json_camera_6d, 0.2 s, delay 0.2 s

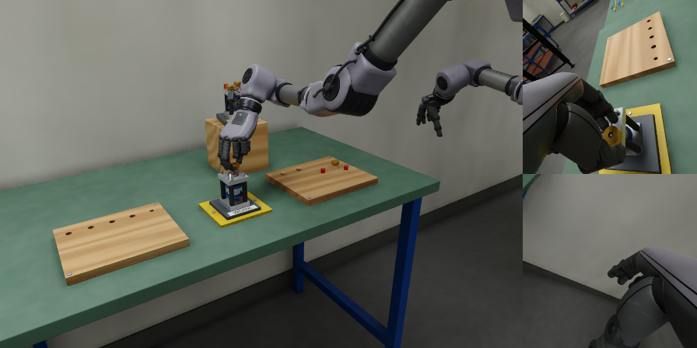R 581 -162 1394, 22 85 48, -17 -45 88, 96, tips 15 -12 123, 26 105 124, 5 106 125, -16 106 122, -40 102 103. L -73 -31 1069, 3 91 41, 53 -36 77, 29, tips 15 -25 124, 22 -69 126, 5 -68 126, -11 -40 66, -27 -38 59. Base. Camera 1365, -3 -92 -40
{"right": {"position": [0.581, -0.162, 1.394], "rotation": [-0.960, 0.277, -0.041, -0.168, -0.453, 0.875], "gripper": 0.096, "thumb": [0.015, -0.012, 0.123], "index": [0.026, 0.105, 0.124], "middle": [0.005, 0.106, 0.125], "ring": [-0.016, 0.106, 0.122], "little": [-0.040, 0.102, 0.103]}, "left": {"position": [-0.073, -0.031, 1.069], "rotation": [-0.848, -0.198, 0.492, 0.530, -0.361, 0.768], "gripper": 0.029, "thumb": [0.015, -0.025, 0.124], "index": [0.022, -0.069, 0.126], "middle": [0.005, -0.068, 0.126], "ring": [-0.011, -0.040, 0.066], "little": [-0.027, -0.038, 0.059]}, "base": [0.000, 0.000, 0.000]}

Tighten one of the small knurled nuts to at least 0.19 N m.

{"right": {"position": [0.581, -0.161, 1.393], "rotation": [-0.960, 0.276, -0.042, -0.168, -0.451, 0.876], "gripper": 0.096, "thumb": [0.015, -0.012, 0.123], "index": [0.026, 0.105, 0.124], "middle": [0.005, 0.106, 0.125], "ring": [-0.016, 0.106, 0.122], "little": [-0.040, 0.102, 0.103]}, "left": {"position": [-0.071, -0.031, 1.067], "rotation": [-0.878, -0.168, 0.447, 0.477, -0.359, 0.802], "gripper": 0.028, "thumb": [0.015, -0.025, 0.124], "index": [0.022, -0.067, 0.125], "middle": [0.005, -0.068, 0.126], "ring": [-0.011, -0.040, 0.066], "little": [-0.027, -0.038, 0.059]}, "base": [0.000, 0.000, 0.000]}
